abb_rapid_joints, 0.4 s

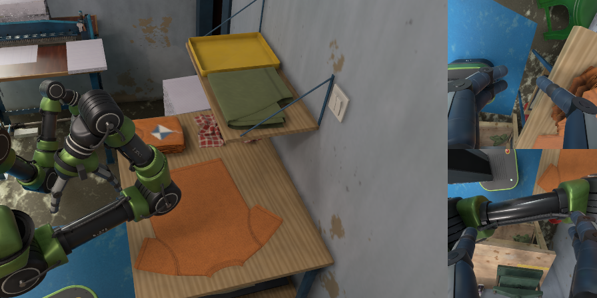R joints -5 84 122 -4 115 2, 277 -196 1308, 0 0 -100, 100 0 0, 126, tips 0 -75 146, 12 74 147, -12 74 147. L joints 48 21 124 40 -108 153, 444 502 917, 13 -5 -99, 99 -8 14, 40, tips 0 29 145, 12 -28 146, -12 -28 146. Torso joints 468. Base. Camera 203 -849 2057, 41 59 -70, 85 -52 6
T_ROB_R: MoveAbsJ [-5.1,83.6,121.6,-3.6,114.8,2.4], vmax, fine, tool0;
T_ROB_R: g_MoveTo 126.1;
T_ROB_R: Set_thumb [0.0,-74.8,145.6];
T_ROB_R: Set_index [11.5,73.6,146.7];
T_ROB_R: Set_middle [-11.5,73.6,146.7];
T_ROB_L: MoveAbsJ [48.5,20.5,124.2,39.7,-107.5,152.9], vmax, fine, tool0;
T_ROB_L: g_MoveTo 39.8;
T_ROB_L: Set_thumb [0.0,28.6,144.9];
T_ROB_L: Set_index [11.5,-28.3,146.3];
T_ROB_L: Set_middle [-11.5,-28.3,146.3];
Set_torso [467.7];
Set_base [0.0,0.0,0.0];

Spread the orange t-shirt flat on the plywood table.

T_ROB_R: MoveAbsJ [-5.2,84.2,121.0,-3.6,114.8,2.5], vmax, fine, tool0;
T_ROB_L: MoveAbsJ [48.5,20.9,124.3,39.8,-107.9,153.2], vmax, fine, tool0;
T_ROB_L: g_MoveTo 40.2;
T_ROB_L: Set_thumb [0.0,28.9,144.9];
T_ROB_L: Set_index [11.5,-28.5,146.3];
T_ROB_L: Set_middle [-11.5,-28.5,146.3];
Set_torso [509.0];
